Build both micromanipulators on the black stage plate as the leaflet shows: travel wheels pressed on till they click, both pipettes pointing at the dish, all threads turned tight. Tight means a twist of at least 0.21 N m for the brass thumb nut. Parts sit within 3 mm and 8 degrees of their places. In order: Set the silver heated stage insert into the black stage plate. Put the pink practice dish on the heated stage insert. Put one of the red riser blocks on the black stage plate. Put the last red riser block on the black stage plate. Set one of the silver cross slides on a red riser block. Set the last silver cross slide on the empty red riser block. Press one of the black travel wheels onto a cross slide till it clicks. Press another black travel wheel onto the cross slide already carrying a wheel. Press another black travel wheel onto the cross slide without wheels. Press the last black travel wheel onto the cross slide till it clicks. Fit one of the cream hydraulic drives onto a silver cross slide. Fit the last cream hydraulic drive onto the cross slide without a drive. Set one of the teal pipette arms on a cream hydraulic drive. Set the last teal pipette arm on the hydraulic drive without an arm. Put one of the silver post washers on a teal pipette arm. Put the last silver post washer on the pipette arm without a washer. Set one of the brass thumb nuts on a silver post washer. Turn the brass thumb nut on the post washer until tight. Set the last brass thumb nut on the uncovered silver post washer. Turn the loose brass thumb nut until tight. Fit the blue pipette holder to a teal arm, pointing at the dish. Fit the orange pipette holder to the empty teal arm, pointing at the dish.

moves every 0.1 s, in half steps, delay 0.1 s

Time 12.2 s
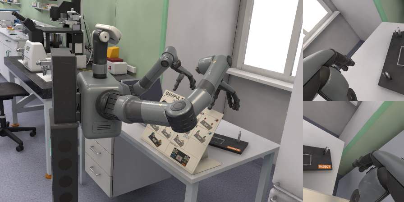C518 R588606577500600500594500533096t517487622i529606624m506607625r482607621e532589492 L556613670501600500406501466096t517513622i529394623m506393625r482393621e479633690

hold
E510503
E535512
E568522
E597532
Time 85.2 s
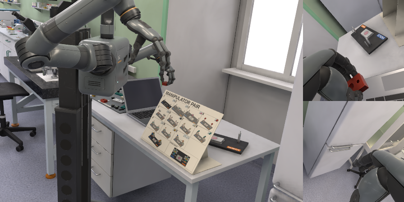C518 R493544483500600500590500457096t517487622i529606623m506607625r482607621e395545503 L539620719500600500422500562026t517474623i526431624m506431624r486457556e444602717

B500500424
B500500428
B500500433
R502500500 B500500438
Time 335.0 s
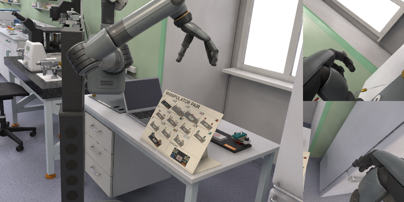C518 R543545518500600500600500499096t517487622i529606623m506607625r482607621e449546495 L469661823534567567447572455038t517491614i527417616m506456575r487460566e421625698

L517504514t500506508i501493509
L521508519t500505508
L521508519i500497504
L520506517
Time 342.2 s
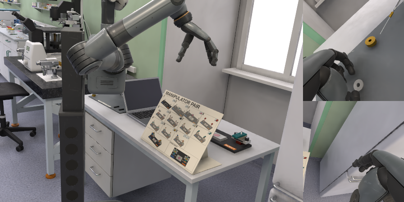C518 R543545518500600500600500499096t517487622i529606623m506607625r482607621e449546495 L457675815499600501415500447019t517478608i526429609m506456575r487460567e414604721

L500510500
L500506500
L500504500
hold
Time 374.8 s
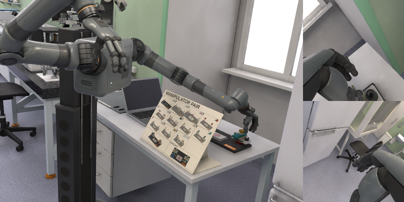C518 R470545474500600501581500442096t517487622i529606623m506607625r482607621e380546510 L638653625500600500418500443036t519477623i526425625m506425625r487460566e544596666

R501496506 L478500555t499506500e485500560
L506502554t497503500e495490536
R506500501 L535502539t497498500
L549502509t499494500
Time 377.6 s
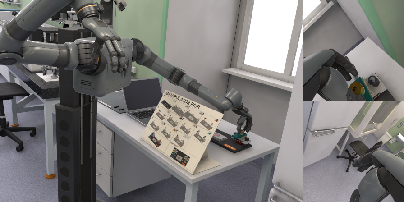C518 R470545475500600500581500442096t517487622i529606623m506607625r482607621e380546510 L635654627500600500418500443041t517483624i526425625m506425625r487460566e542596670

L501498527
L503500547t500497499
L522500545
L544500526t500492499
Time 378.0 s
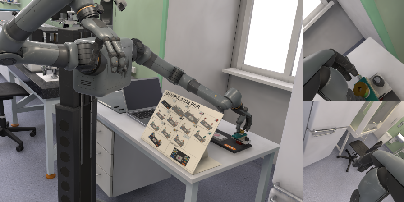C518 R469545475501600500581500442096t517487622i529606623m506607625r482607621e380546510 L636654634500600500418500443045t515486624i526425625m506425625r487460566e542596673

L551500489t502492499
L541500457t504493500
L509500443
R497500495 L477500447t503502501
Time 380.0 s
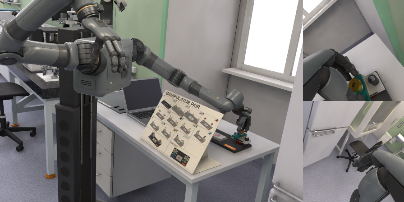C518 R470545474500600500581500442096t517487622i529606623m506607625r482607621e380546510 L633654625500600499445500416040t517482624i526425625m506425625r487460566e544597657

L498496502502452500500
hold
hold
hold
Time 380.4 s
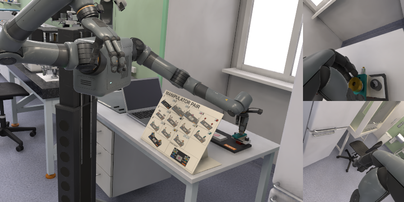C518 R470545475500600500581500442096t517487622i529606623m506607625r482607621e380546510 L633653625500600500464500407040t517482624i526425625m506425625r487460566e545594648

hold
hold
L502500500
hold
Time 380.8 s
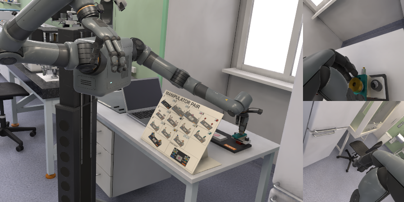C518 R470545475500600500581500442096t517487622i529606623m506607625r482607621e380546510 L633653626500600500464500407040t517482624i526425625m506425625r487460566e545594648

hold
hold
Lt500494500i500505500m500506500
L500500502t500488500i499511500m500511500
Lt500487500i499512500m500512500
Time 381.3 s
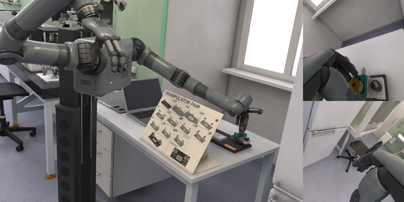C518 R470545475500600500581500442096t517487622i529606623m506607625r482607621e380546510 L633654626500600500464500407029t517476624i526430625m506430625r487460566e545594648

Lt500495499i500502500m500502499
Lt502483495i500506498m500506497r500500498
Lt504469487i499513495m500513494r500500497
Lt505463482i499518493m500517492r500500497
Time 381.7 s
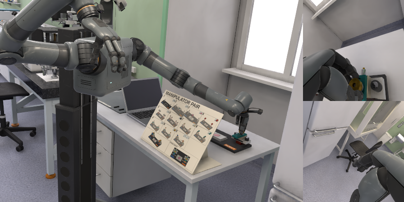C518 R470545475500600500581500442096t517487622i529606623m506607625r482607621e380546510 L633654626500600500464500407021t517472624i525434624m506434624r487460565e545594648

Lt504463483i499518493m500518492r500500497
L500498502500514500500t504462482i498520493m500520491r500500497
L500498502500542500500r500500497
L498500502500562500500t505463482r500500497
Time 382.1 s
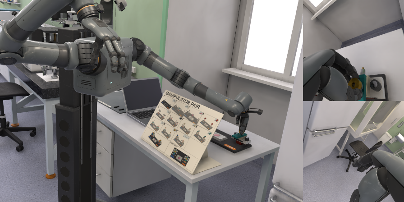C518 R470545475500600500581500442096t517487622i529606623m506607625r482607621e380546510 L633654625500600500456500410019t516470623i525435624m506434624r487460561e545596654

L497500504500568500500t505464484i499518494m500519492e487508593
L497500504500568500500t505466485i499517494m500518493r500499498
L497500504500568502500
L499500504498568502500t504468487i499515495m500516493r500499498
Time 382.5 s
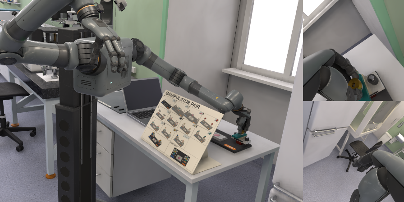C518 R470545475500600500581500442096t517487622i529606623m506607625r482607621e380546510 L633654625500600501415501447019t516471623i525435624m506434624r487459558e542597671

L499500504498570500500t504470488r500499499
L499500504498570500500t504471488i499514495m500515494r500499499e487480561
L499502504500568500500t503471489m500514494r500499499
L499502504500568500500t503472489
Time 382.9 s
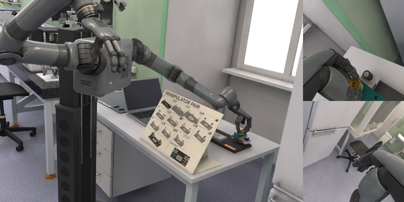C518 R470545475500600500581500442096t517487622i529606623m506607625r482607621e380546510 L633653626501600500401501489020t517471623i525435624m506435624r487458557e539593684

L499500504500568502500
L502500502498568502500
L502500502498568502500t503471488i499515495m500515494
L501500504500570500500t503469488
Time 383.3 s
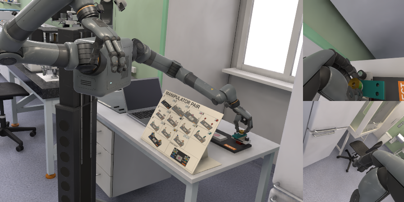C518 R470545475500600500581500442096t517487622i529606623m506607625r482607621e380546510 L633654626500600500408500539020t517471623i525435624m506435624r486457556e539588689

L501500504500570500500
L501500504500568500500
L502500502500568502500
L504498503498568502500
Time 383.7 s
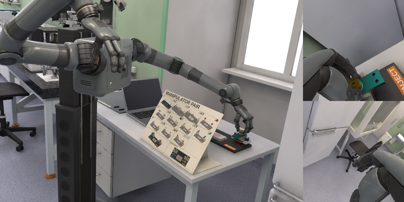C518 R469545475500600500581500442096t517487622i529606623m506607625r482607621e380546510 L633654626500600501444499583020t517471623i525435624m506434624r486457556e543584684

L504498501498568500500
L502498498498554500500
L502498498500528500500
L502498498500508500500
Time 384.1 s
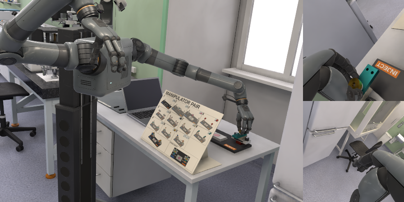C518 R470545475500600500581500442096t517487622i529606623m506607625r482607621e380546510 L633654626500600500476500597020t517471623i525435624m506435624r486457556e547584673

Lt502470488
hold
Lt501484495i499508498m500508497
Lt501500500i500501500m500501500
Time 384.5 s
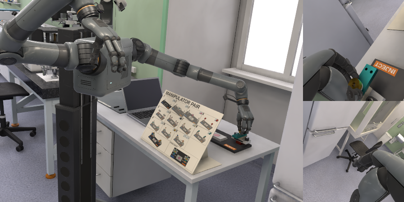C518 R470545475500600500581500442096t517487622i529606623m506607625r482607621e380546510 L633654626500600500478500597021t517472623i525435624m506434624r486457556e547584672

Lt500501500i500499500m500499500
Lt500501500i500498500m500498500
Lt500501500i500498500m500498500
Li500497500m500497500
Lt499509499i501492500m500492500r500501504
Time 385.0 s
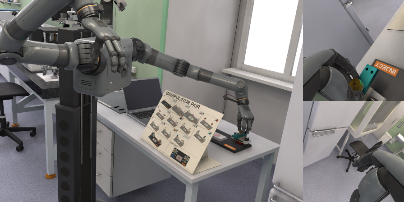C518 R470545475500600500581500442096t517487622i529606623m506607625r482607621e380546510 L633654626500600500478500597026t518475624i525432625m506432624r486457556e547584672

Lt499510499m500494500r500502506
Lt499507500i500496500m500496500r500502508
Lt500501500
L500500500500484500500r500500504
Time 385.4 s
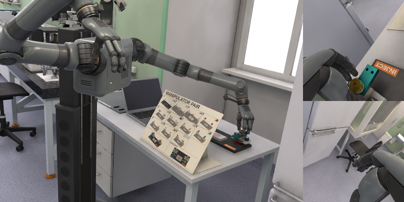C518 R470545475500600500581500442096t517487622i529606623m506607625r482607621e380546510 L633654626500600500478500597042t516483623i526425625m506425625r487460564e547584672

L500500500502452500500e480496563
L498500502502432500500
L496500499500428500500
L496500497498428500500e475508544
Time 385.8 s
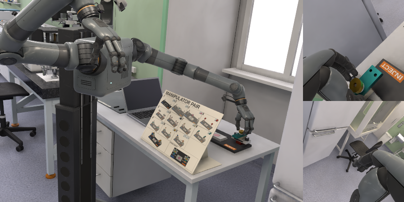C518 R470545475500600500581500442096t517487622i529606623m506607625r482607621e380546510 L633653626500600501439499579040t517482623i526425625m506425625r487460566e543583685

L499500496498426498500
L501502496500424498500
L500502498500424500500
L500500498500424498500
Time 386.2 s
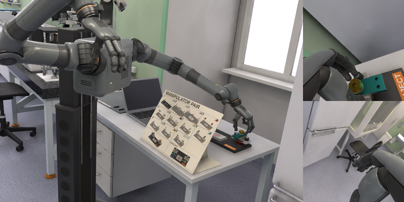C518 R470545475500600500581500442096t517487622i529606623m506607625r482607621e380546510 L633653626499600500409499541040t517482623i526425625m506425625r487460566e539587688

L502500500502424498500
L502500498502424498500
L502500500502424500500
L500500500502424500500
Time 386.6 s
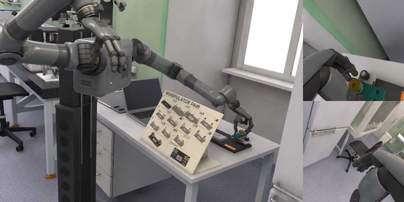C518 R470545475500600500581500442096t517487622i529606623m506607625r482607621e380546510 L633653625500600500401500486040t517482623i526425625m506425625r487460566e540594680

L502498500502424500500
L502498500502424500500
L500498500502424500500
L500500500502424500500
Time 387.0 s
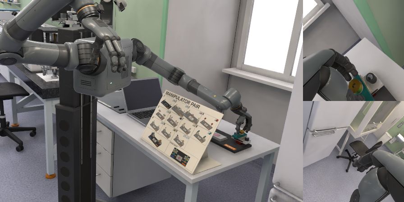C518 R470545475500600500581500442096t517487622i529606623m506607625r482607621e380546510 L633653626500600499429499430040t517482623i526425625m506425625r487460566e543597665

L500500500504424501500
L498498500504438501500
L496498497502468500500
hold
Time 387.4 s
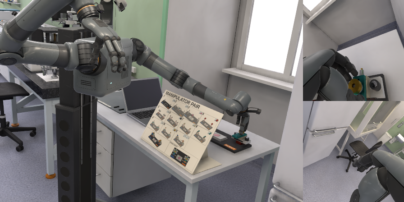C518 R470545475500600500581500442096t517487622i529606623m506607625r482607621e380546510 L633653625500600500463500407040t517482623i526425625m506425625r487460566e545595648

hold
hold
hold
hold
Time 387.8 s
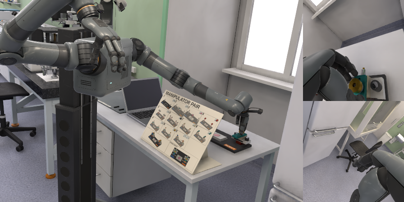C518 R470545475500600500581500442096t517487622i529606623m506607625r482607621e380546510 L633653626500600500464500407040t517482623i526425625m506425625r487460566e545595648

hold
L500500500
hold
hold
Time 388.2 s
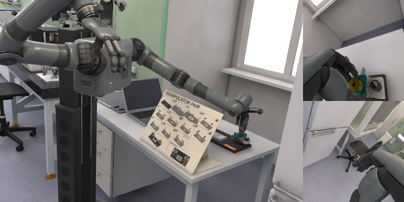C518 R470545475500600500581500442096t517487622i529606623m506607625r482607621e380546510 L633653625500600500464500407040t517482623i526425625m506425625r487460566e545594648

hold
L498502500t500495500i500505500m500505500
L498502502t500490500i499510500m500511500
Lt500489500i499512500m500512500
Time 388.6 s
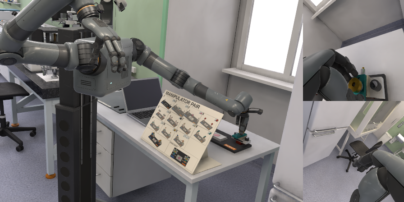C518 R470545475500600500581500442096t517487622i529606623m506607625r482607621e380546510 L633654626500600500464500407027t517475623i525432625m506432625r487460566e545595648

L500502502500504502500t500490500i500505500m500505500
L498502500500528502500t500500499i500501499m500501498
L498502500500552500500t502485495i499508497m500508496r500500498e491514580
L498502500498566500500t503471488i499517494m500516492r500500497
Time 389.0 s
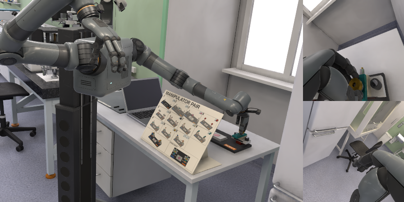C518 R470545475500600500581500442096t517487622i529606623m506607625r482607621e380546510 L633654626500600500446500416022t517472623i525434624m506434624r487460566e544597656

L498500500498568500500t504465484i498520493m500519492
L498500502498568500500m500518492r500500497
L498500502500568500500t504464484i498521493m500520492r500500497
L500500500500568502500t503465484e486484566
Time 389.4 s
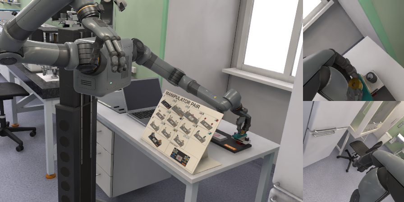C518 R470545475500600500581500442096t517487622i529606623m506607625r482607621e380546510 L633654626500600500412500453019t518470622i525435624m506435624r487459562e541597673

L500500500498568502500m500520491r500500497
L498502502498568502500
L498502502498568502500t503467486i499518493m500518492r500499497
L500502502498568502500t502469487i499517494m500517493
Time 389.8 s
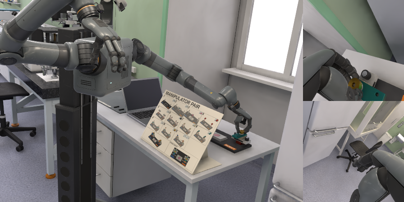C518 R470545475500600500581500442096t517487622i529606623m506607625r482607621e380546510 L633654626500600500400500509019t518471623i525435624m506435624r487459558e539593684

L500502502498568502500t502470488e501468529
L500502502498568500500t502471488i499516494m500516493r500499499
L500502502498568500500
L500502502498568502500t501472489m500515494r500499499
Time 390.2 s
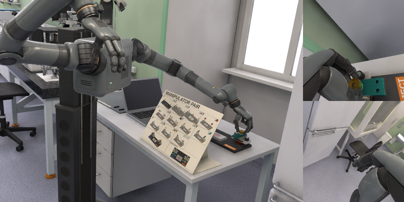C518 R470545475500600500581500442096t517487622i529606623m506607625r482607621e380546510 L633654626500600500414500551019t518471623i525435624m506435624r487458557e539586689

L500500500500568502500t501471489
L500500500500568502500t500470488i499517494m500516493
L500500500500566500500
L498500498498552500500
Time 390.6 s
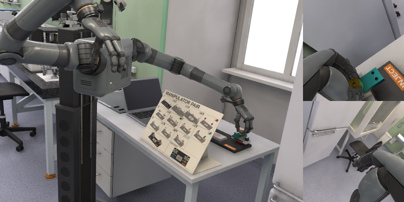C518 R470545475500600500581500442096t517487622i529606623m506607625r482607621e380546510 L633654626500600500452500588019t521471623i525435624m506436624r486457556e543584683

L500498498498536500500
L500498498500526500500t497470487m500514494
L500500500500498500500
L500500500500490500500
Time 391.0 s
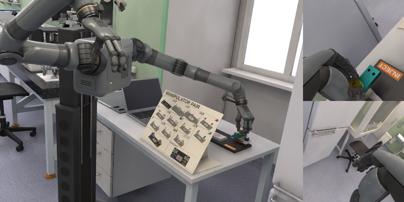C518 R470545475500600500581500442096t517487622i529606623m506607625r482607621e380546510 L633654626500600499458500591019t521471623i525435624m506436624r486457556e545585679

Lt495469487
L500500500
hold
Lt498473490i499515495m500513495
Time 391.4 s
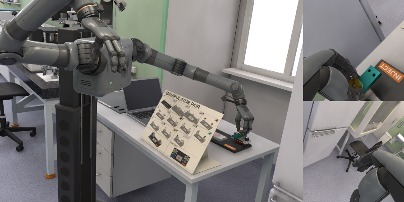C518 R470545475500600500581500442096t517487622i529606623m506607625r482607621e380546510 L633654626500600500458500591019t521471623i525435624m506436624r486457556e545585680

Lt497487496i500507498m500506498
Lt500501500i500499500m500500499
Lm500499500
Lt500501500i500499500m500498500
Lt499501500i500498500m500498500
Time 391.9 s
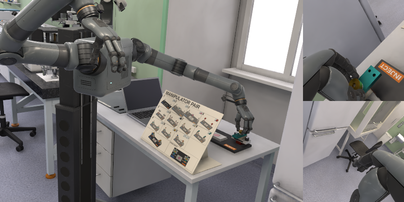C518 R470545475500600500581500442096t517487622i529606623m506607625r482607621e380546510 L633654626500600500459500591024t521474623i525433625m506434624r486457556e545585680

Lt499503500i500496500m500496500
Lt497508500i501492500m500491500r500502504
Lt496508500r500501505
Lt497505500r500501505
Lt498501500r500501506
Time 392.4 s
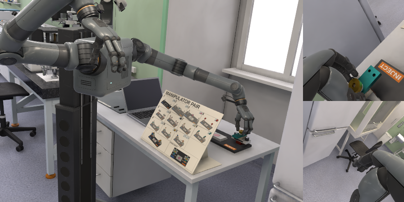C518 R470545475500600500581500442096t517487622i529606623m506607625r482607621e380546510 L633654626500600500459500591040t518482623i526425625m506426624r487459560e545585679

Lr500501505
hold
Lr500500502
hold
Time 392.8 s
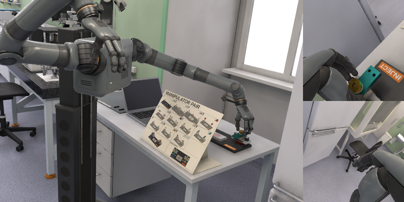C518 R470545475500600500581500442096t517487622i529606623m506607625r482607621e380546510 L633654626500600500459500591041t517482623i526425625m506425624r487460567e545585679

hold
hold
hold
L500498502
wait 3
Le496510497
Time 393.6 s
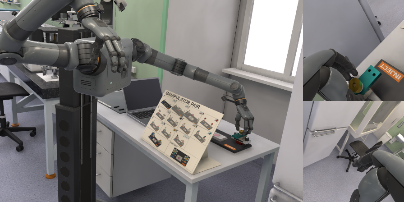C518 R470545475500600500581500442096t517487622i529606623m506607625r482607621e380546510 L633654626500600500459500591041t517482623i526425625m506425624r487460567e545585680

Le491526494
Le490536490
L498502498e488538486
Le489536482
